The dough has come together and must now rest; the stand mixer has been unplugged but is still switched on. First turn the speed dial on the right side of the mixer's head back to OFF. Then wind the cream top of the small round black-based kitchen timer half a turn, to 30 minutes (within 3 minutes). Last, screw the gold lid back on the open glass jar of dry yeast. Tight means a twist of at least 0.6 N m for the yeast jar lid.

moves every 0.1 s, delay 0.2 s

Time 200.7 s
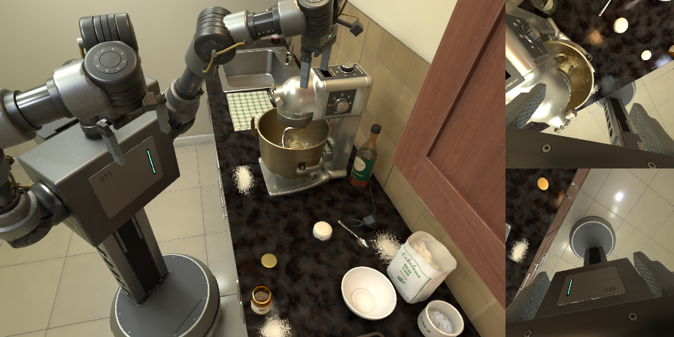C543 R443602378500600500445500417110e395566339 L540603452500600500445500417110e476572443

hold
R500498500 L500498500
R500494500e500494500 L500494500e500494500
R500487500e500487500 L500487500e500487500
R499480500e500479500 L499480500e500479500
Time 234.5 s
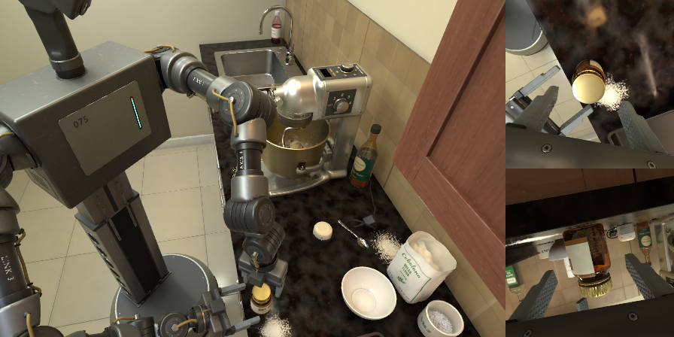C543 R494715344589523539460500592089e395656292 L505695349500600500591500458080e496594404

R475479489
R486487495
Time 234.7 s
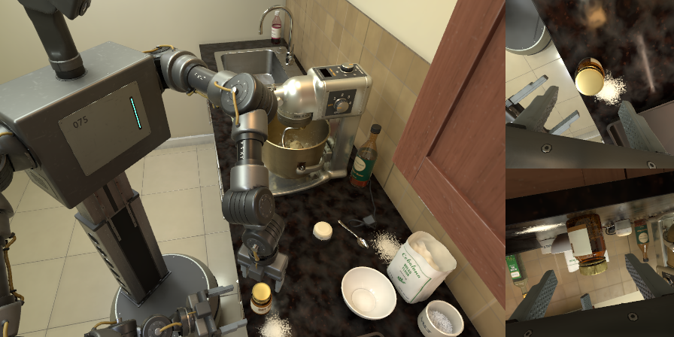C543 R486709341589523539460500592089e388652286 L505689349500600500591500458080e497592405

hold
hold
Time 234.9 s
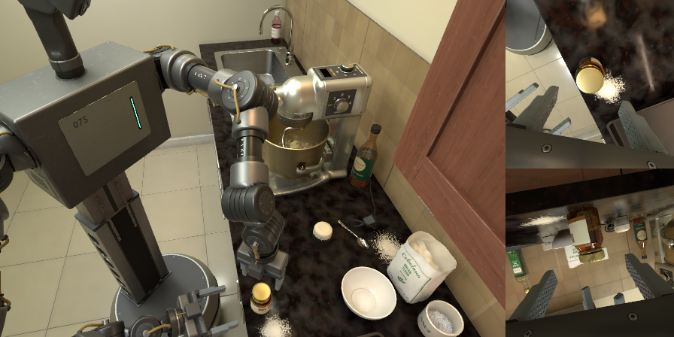C543 R483707340589523539460500592089e385649284 L505689349500600500591500458080e497592405

R501500500
hold
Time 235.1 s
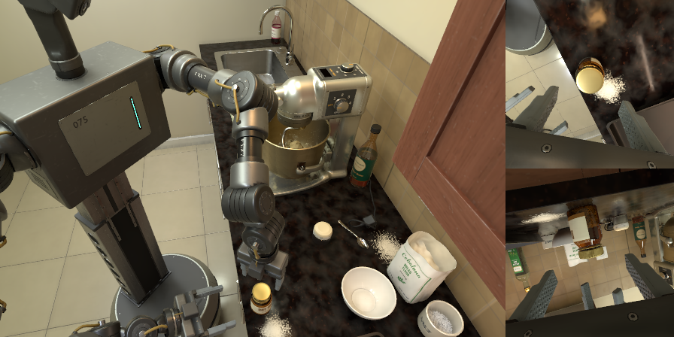C543 R483707340589523539460500592089e385649284 L505689349500600500591500458080e497592405

R500500500
hold
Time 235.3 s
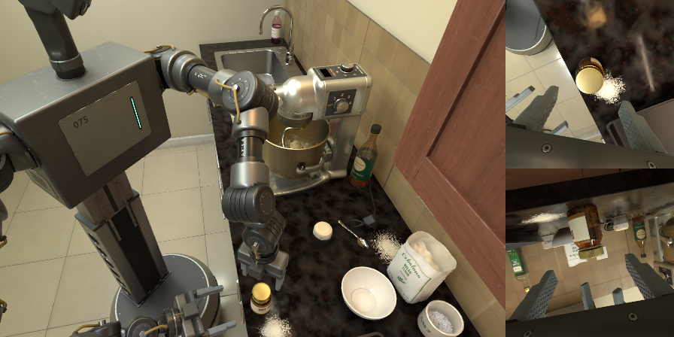C543 R483707340589523539460500592089e385649284 L505690349500600500591500458080e497592405

hold
hold
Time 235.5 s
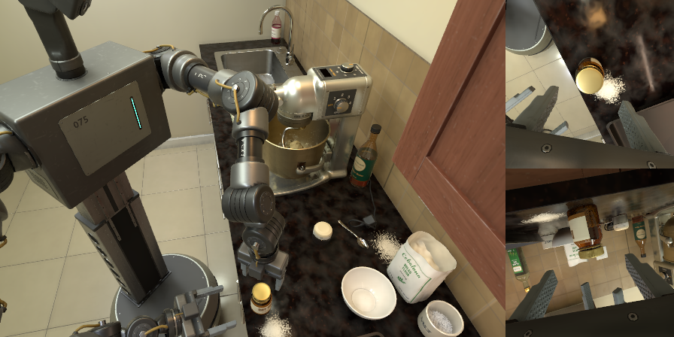C543 R483707340589523539460500592089e385649284 L505690349500600500591500458080e497592405

hold
hold
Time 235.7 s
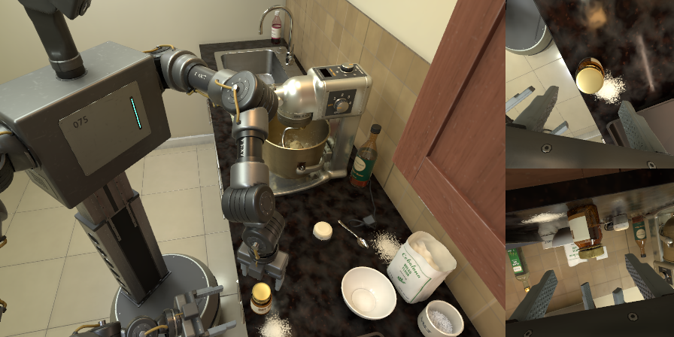C543 R483707340589523539460500592089e385649284 L505690349500600500591500458080e497592405

hold
hold
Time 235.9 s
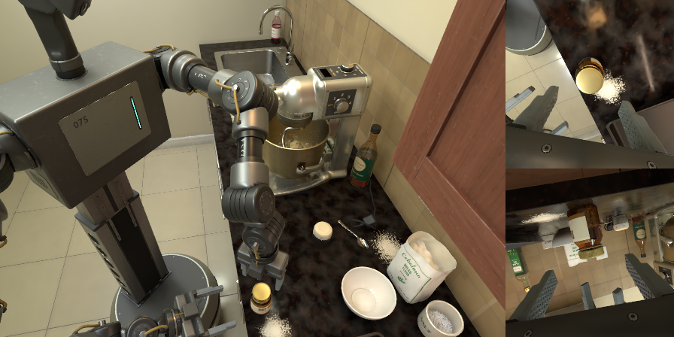C543 R483707340589523539460500592089e385649284 L505690349500600500591500458080e497592405

hold
hold
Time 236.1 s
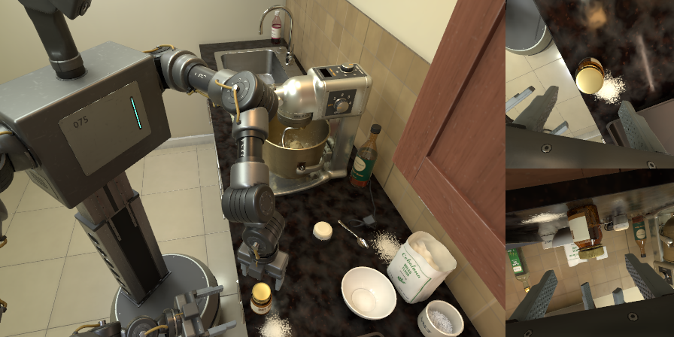C543 R483707340589523539460500592089e385649284 L505690349500600500591500458080e497592405

hold
hold
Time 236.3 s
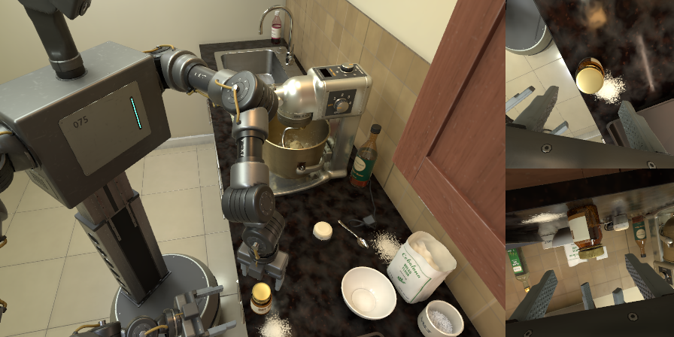C543 R483707340589523539460500592089e385649284 L505690349500600500591500458080e497592405

hold
hold
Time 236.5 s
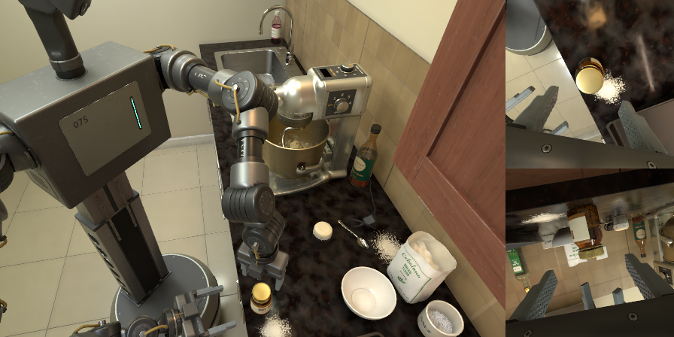C543 R483707340589523539460500592089e385649284 L505690349500600500591500458080e497592405

hold
hold
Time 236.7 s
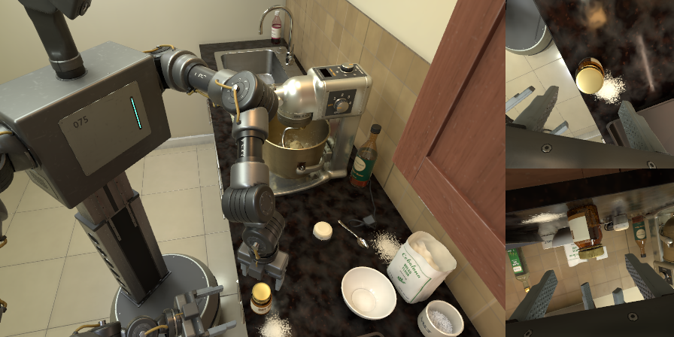C543 R483707340589523539460500592089e385649284 L505690349500600500591500458080e497592405

done
